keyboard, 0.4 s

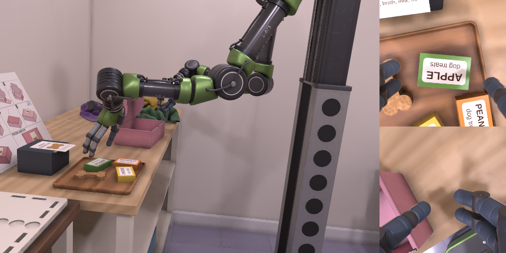R -108 299 1665, -41 91 -1, 57 26 78, 26, tips 0 -22 146, 12 21 147, -12 21 147. L -261 335 1080, -32 94 12, 34 -1 94, 93, tips 0 55 146, 12 -54 147, -12 -54 147. Base. Camera 414, 2 22 97, 100 -8 0

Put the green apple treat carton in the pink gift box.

R> f1 w3 x1 L> r1 w3 B 0 -3 0.0
